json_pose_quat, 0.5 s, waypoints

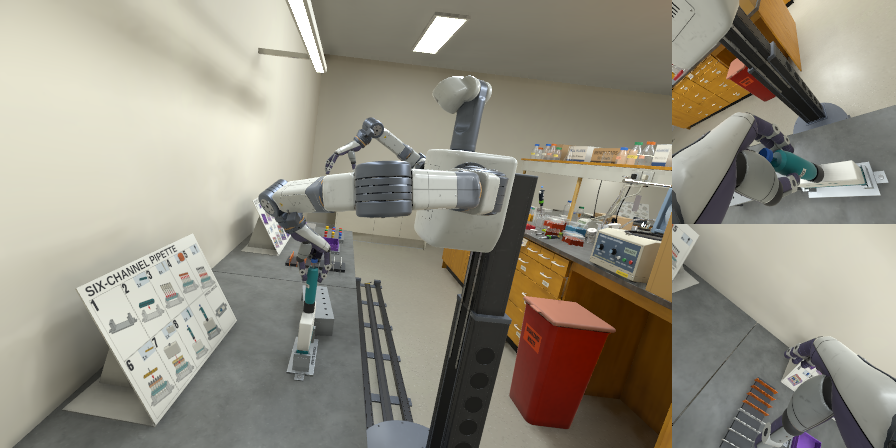R 376 -409 462, 0 0 -100, 100 0 0, 96, tips 15 -12 123, 21 106 124, 4 106 125, -13 107 122, -28 104 102. L 445 185 233, 2 -1 -100, 95 31 1, 22, tips 16 -28 124, 24 -66 125, 6 -65 125, -10 -43 56, -22 -42 51. Base. Camera 434 1026 565, -4 -98 -22, -99 2 12
{"right": {"position": [0.376, -0.409, 0.462], "rotation": [0.000, 0.707, 0.707, 0.000], "gripper": 0.096, "thumb": [0.015, -0.012, 0.123], "index": [0.021, 0.106, 0.124], "middle": [0.004, 0.106, 0.125], "ring": [-0.013, 0.107, 0.122], "little": [-0.028, 0.104, 0.102]}, "left": {"position": [0.445, 0.185, 0.233], "rotation": [0.010, 0.588, 0.809, 0.001], "gripper": 0.022, "thumb": [0.016, -0.028, 0.124], "index": [0.024, -0.066, 0.125], "middle": [0.006, -0.065, 0.125], "ring": [-0.010, -0.043, 0.056], "little": [-0.022, -0.042, 0.051]}, "base": [0.000, 0.000, 0.000]}

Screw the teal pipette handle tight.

{"left": {"position": [0.445, 0.185, 0.249], "rotation": [0.007, 0.719, 0.695, 0.001], "gripper": 0.031, "thumb": [0.016, -0.023, 0.124], "index": [0.024, -0.071, 0.126], "middle": [0.006, -0.069, 0.125], "ring": [-0.011, -0.044, 0.055], "little": [-0.021, -0.041, 0.051]}}
